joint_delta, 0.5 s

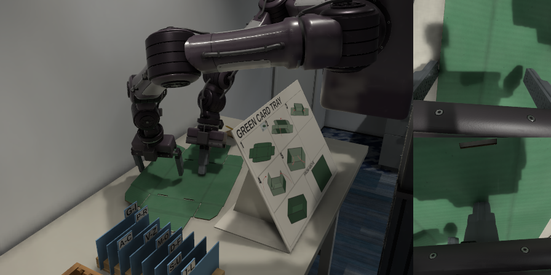R joints 87 17 -126 85 -30 12 64, 460 29 18, -6 43 -90, -99 -14 0, 0. L joints 84 27 -115 73 -47 13 63, 559 101 33, 4 -31 -95, -97 -22 4, 110. Torso joints 774. Base. Camera -30 957 614, 41 -81 -42, -89 -45 -1

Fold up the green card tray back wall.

R492494496488502496498500 L510596536621522493506500 B500500500
